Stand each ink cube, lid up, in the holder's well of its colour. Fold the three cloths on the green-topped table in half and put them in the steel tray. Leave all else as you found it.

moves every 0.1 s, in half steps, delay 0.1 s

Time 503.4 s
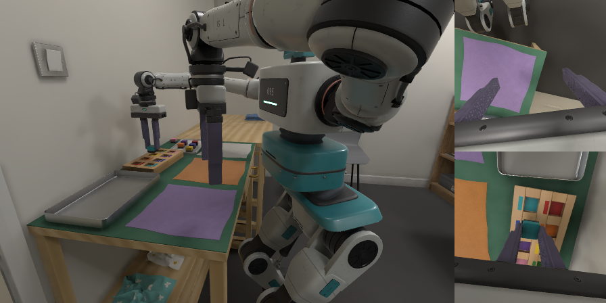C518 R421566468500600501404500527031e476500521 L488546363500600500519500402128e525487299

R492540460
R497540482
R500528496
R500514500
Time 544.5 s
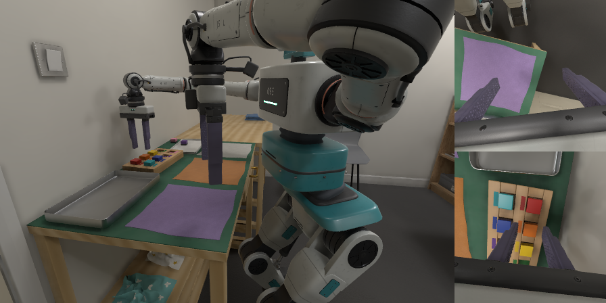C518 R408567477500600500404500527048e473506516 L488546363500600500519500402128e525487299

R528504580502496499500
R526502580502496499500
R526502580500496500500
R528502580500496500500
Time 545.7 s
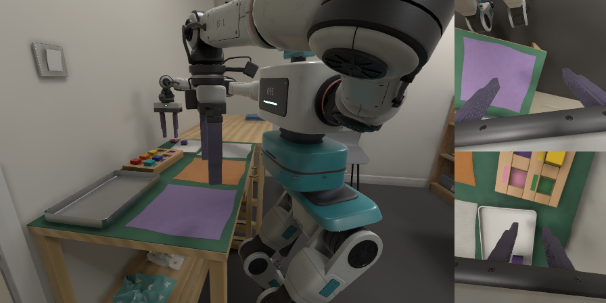C518 R427569531500600500402500517048e502509547 L488546364500600500519500402128e525487299

R525502578500496500500
R527502578
R527506578500496500500
R525514574
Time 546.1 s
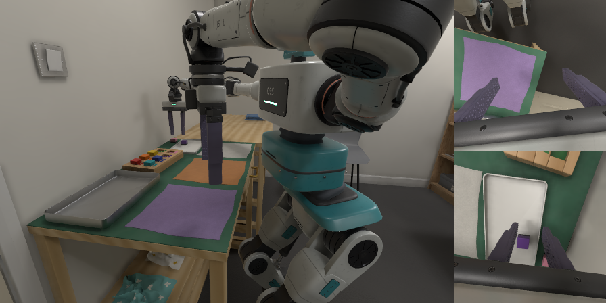C518 R433569546500600500401500515048e507510550 L488546363500600500519500402128e525487299

R517534556502498499500
R512552534
R504554515
R502548504
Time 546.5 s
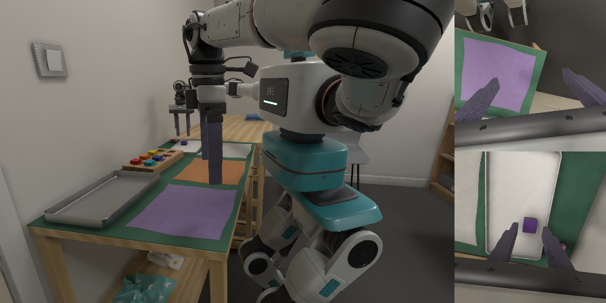C518 R437576558500600500401500513048e511511551 L488546363500600500519500402128e525487299

R499534498
R499520498
R500510500
hold
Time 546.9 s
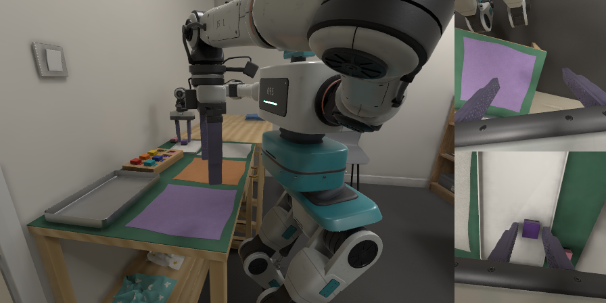C518 R437584559500600500401500513048e511512552 L488546363500600500519500402128e525487299

hold
R500498500500500500495
hold
hold
hold
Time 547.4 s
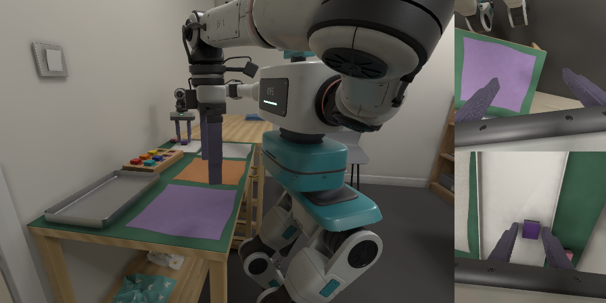C518 R437584559500600500401500513048e511512552 L488546363500600500519500402128e525487299

R500500500500500500495
hold
R500500500500500500495
hold
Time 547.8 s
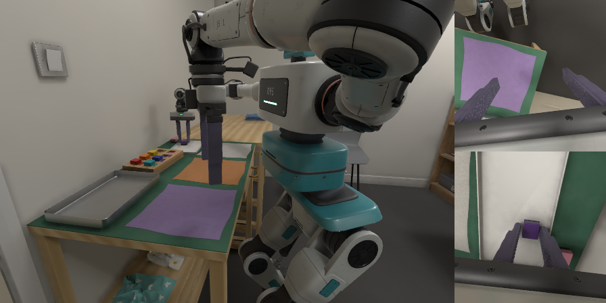C518 R437584559500600500401500513033e511512552 L488546363500600500519500402128e525487299

R500500500500500500495
hold
hold
hold
R500492500500500500495
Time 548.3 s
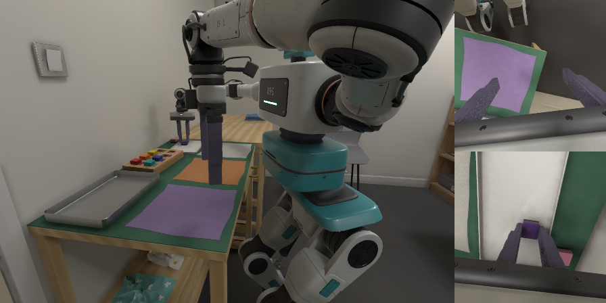C518 R437584559500600500401500513031e511512552 L488546363500600500519500402128e525487299

R500482500
R500464500
R499448498
R498436490
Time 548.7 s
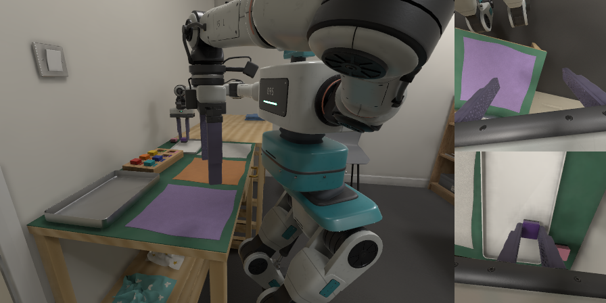C518 R437579559500600500401500513031e512512552 L488546363500600500519500402128e525487299

R496434476
R494448450500502500500
R491466428500506500500e488488492
R490486415499506498500e483490490
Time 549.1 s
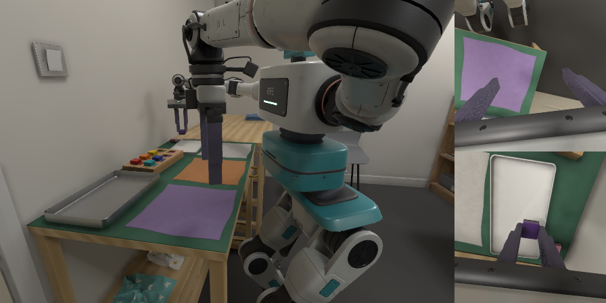C518 R436566551500600500401500514031e511510551 L488546363500600500519500402128e525487299

R490498411499506498500e478494490
R488502412500506500500e477496488
R487502410498506501500
R489502409498506501500
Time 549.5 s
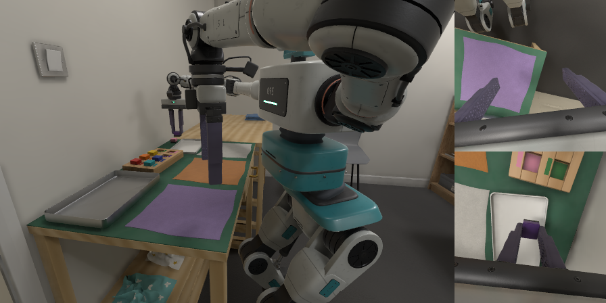C518 R433565532500600501402500519031e506508549 L488546363500600500519500402128e525487299

R488502412498506501500
R488502412498506501500
R488502412499506498500
R490502411499506498500
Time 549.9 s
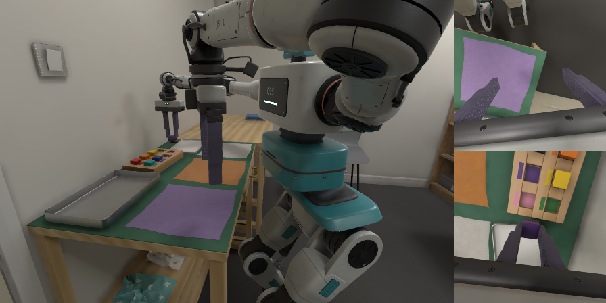C518 R431566512500600500403500524031e499508545 L488546363500600500519500402128e525487299

R490502411500506500500
R490504415498504501500
R490512426498504501500e464496468
R492530451e478500479
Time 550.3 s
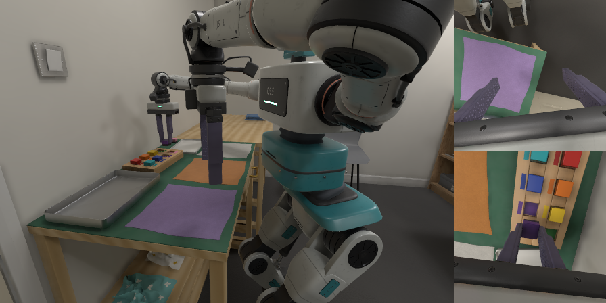C518 R428567493501600500404500527031e490507538 L488546363500600500519500402128e525487299

R496542476
R499538492
R499524498
R500512500
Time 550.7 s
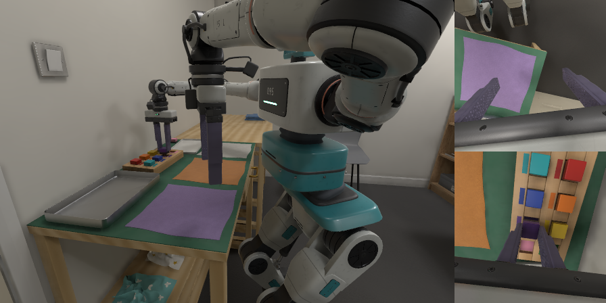C518 R427574488500600500404500528031e486508535 L488546364500600500519500402128e525487299

hold
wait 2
R500500500
R500504500
R500506500
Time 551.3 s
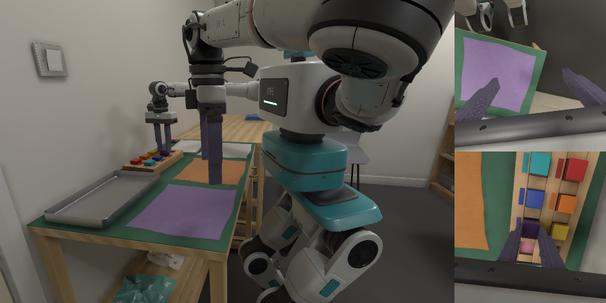C518 R428575488500600500404500528031e487509535 L488546363500600500519500402128e525487299

R500506500
R500506500
R500508500
R500508500
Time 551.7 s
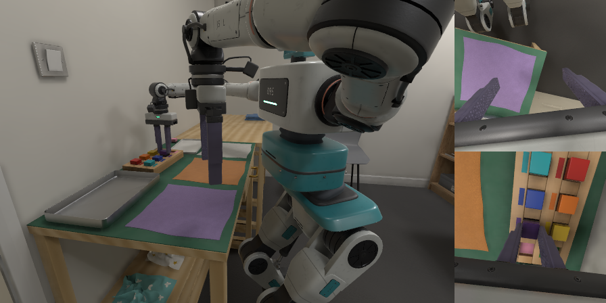C518 R428577488500600500404500528031e486509535 L488546363500600500519500402128e525487299

R500508500
R500506500
R500506500
R500506500
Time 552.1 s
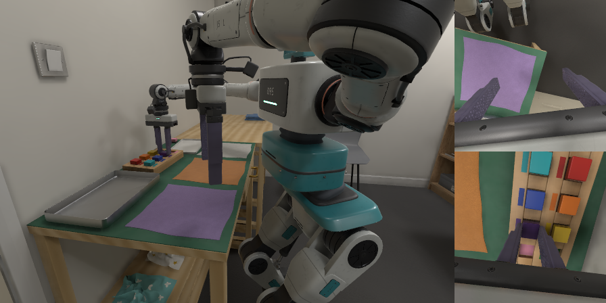C518 R427578488500600500404500528031e486510535 L488546363500600500519500402128e525487299

hold
hold
R500502500500502500517
hold
R500502500500500500500
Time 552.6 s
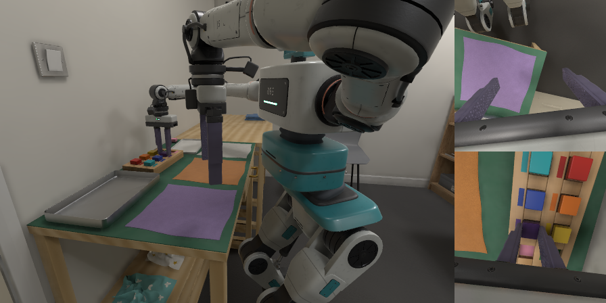C518 R427579488500600500404500529031e486510535 L488546363500600500519500402128e525487299

hold
hold
R500500500
hold
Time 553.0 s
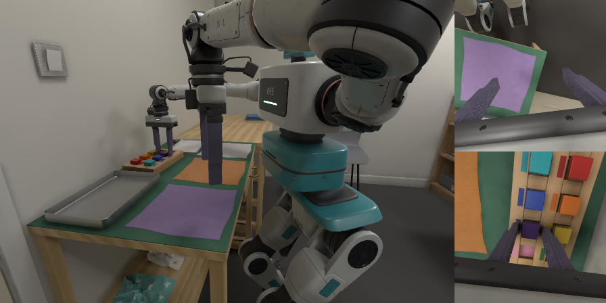C518 R428579488500600500404500529048e486510535 L488546363500600500519500402128e525487299

hold
R500492500
R500482500
R500470500
R502460504
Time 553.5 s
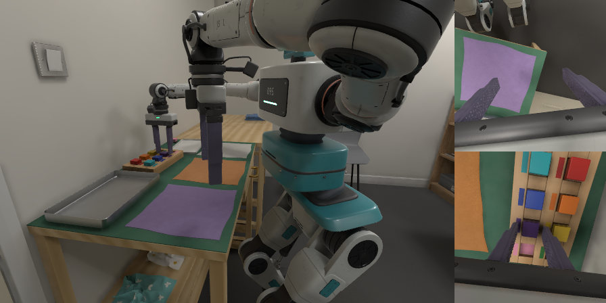C518 R428575488500600500404500529048e486509535 L488546363500600500519500402128e525487299

R506454519500498500500
R515460539500496500500
R522476560500496500500
R525494574500494500500
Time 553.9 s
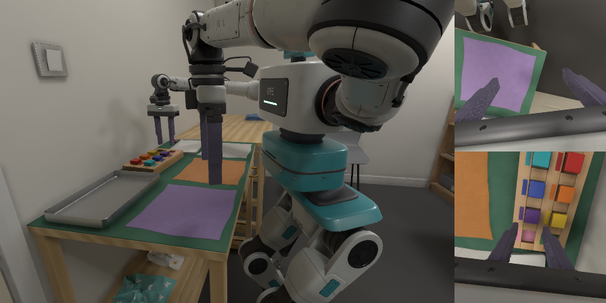C518 R430567496500600500404500527048e492507539 L488546363500600500519500402128e525487299

R528502580500494500500
R530502581502494499500
R530502581502494499500
R528502580499494498500
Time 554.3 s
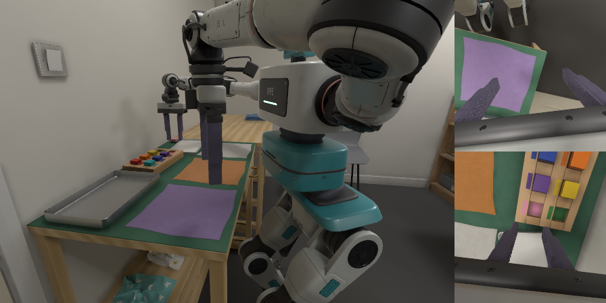C518 R436567511500600500403500523048e500508546 L488546363500600500519500402128e525487299

R528502580499494498500
R530502581502494499500
R530502581502494499500
R528502580500494500500
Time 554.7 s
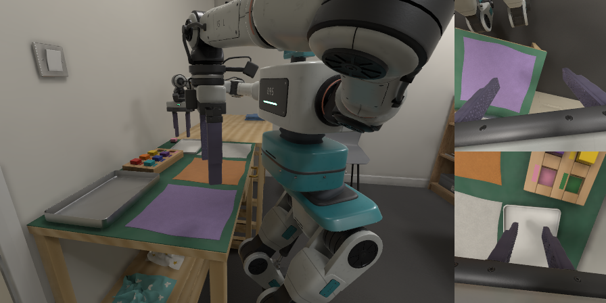C518 R443568529500600500402500518048e512510552 L488546363500600500519500402128e525487299

R528502580500494500500
R529502581500494500500
R530502581502494499500
R530502579502494499500
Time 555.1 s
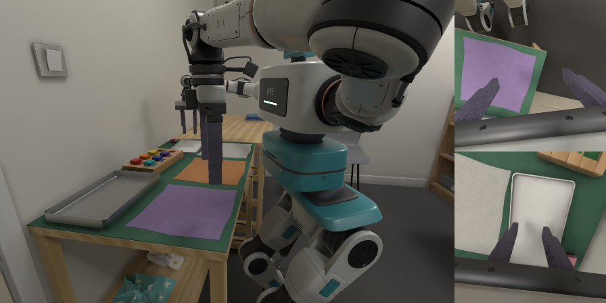C518 R450568549500600500401500513048e524511555 L488546363500600500519500402128e525487299

R528502580500494500500
R529502581500494500500
R529502581502494499500
R528502580503494501500e519506505
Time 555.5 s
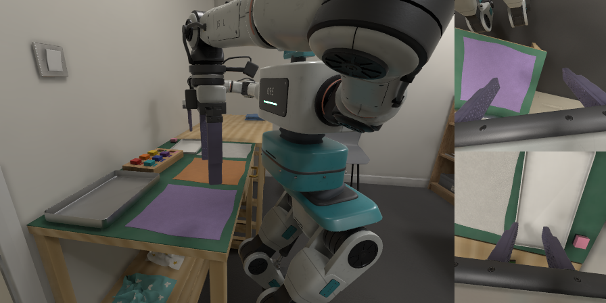C518 R455569564500600499400500509048e529511556 L488546363500600500519500402128e525487299

R528502580503494501500e515506504
R530500581500494500500e510504502
R530500579500494500500e503500501
R528504580502494499500e498500501
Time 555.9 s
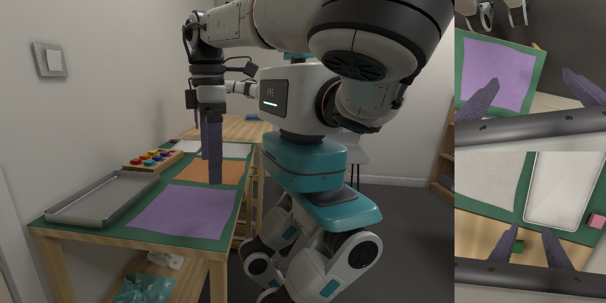C518 R462569581500600499400500504048e532512557 L488546363500600500519500402128e525487299

R527510578502494499500
R525518572502494499500
R518538551
R509556527503498501500
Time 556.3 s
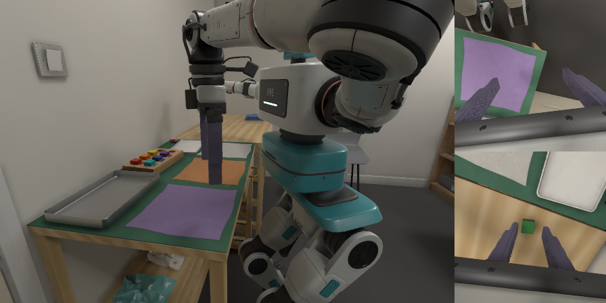C518 R468572597500600499400500500048e530512557 L488546363500600500519500402128e525487299

R504558509
R502548504
R500534500500500500500
R499520498
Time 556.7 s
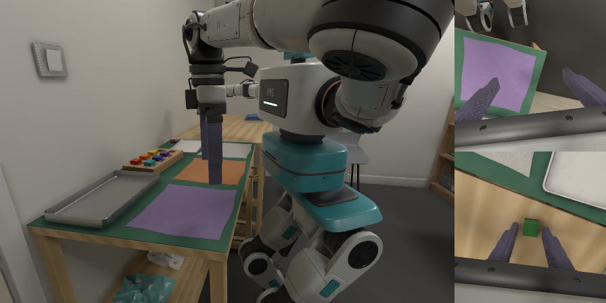C518 R469584599500600500400500499048e530512557 L488546363500600500519500402128e525487299

R500510500
hold
hold
R499498498500500500495
hold
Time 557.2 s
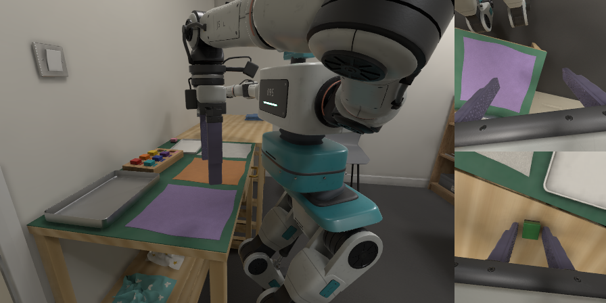C518 R468586599500600500400500499048e530512557 L488546363500600500519500402128e525487299

R500500500
hold
R500500500500500500495
R500500500
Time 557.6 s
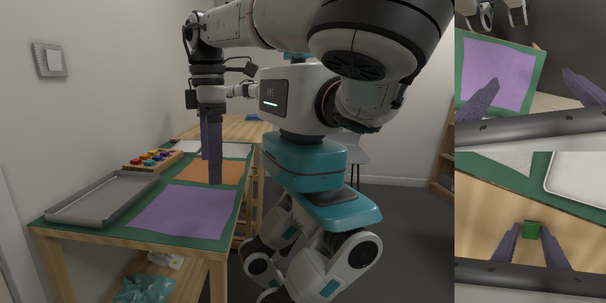C518 R468586599500600500400500499038e530512557 L488546363500600500519500402128e525487299

R500500500500500500495
hold
R500500500500500500495
hold
